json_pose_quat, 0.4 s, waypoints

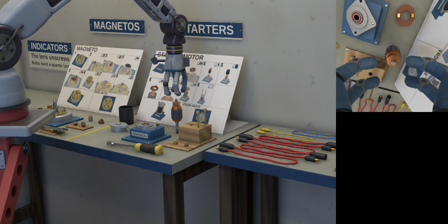R 698 -433 148, 0 0 -100, 99 -15 0, 42, tips 18 -29 130, 18 29 131, -18 29 130, -18 -29 130. Base. Camera -1269 -724 573, 96 16 -24, 15 -99 -4
{"arm": {"position": [0.698, -0.433, 0.148], "rotation": [0.000, 0.758, 0.652, 0.002], "gripper": 0.042, "thumb": [0.018, -0.029, 0.130], "index": [0.018, 0.029, 0.131], "middle": [-0.018, 0.029, 0.130], "ring": [-0.018, -0.029, 0.130]}, "base": [0.000, 0.000, 0.000]}

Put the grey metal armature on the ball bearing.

{"arm": {"position": [0.700, -0.434, 0.073], "rotation": [0.001, 0.759, 0.652, 0.001], "thumb": [0.018, -0.030, 0.131]}}
